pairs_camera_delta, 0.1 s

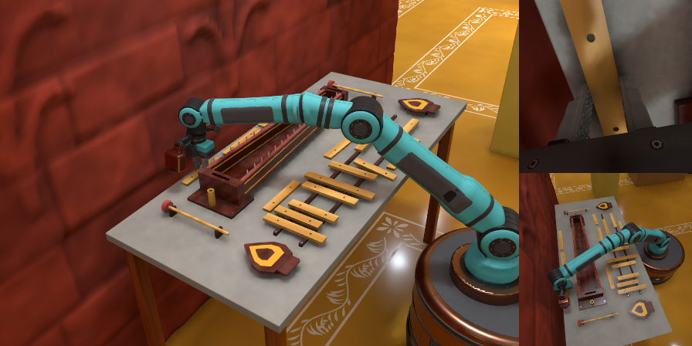R -205 -14 1867, 6 83 56, 81 29 -51, 29. Base. Camera 1800, -5 -83 -56

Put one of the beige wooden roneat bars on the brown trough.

position x=+0 y=-7 z=-4 grip=-29 | base forward=+0 left=+0 turn_left=+0.0
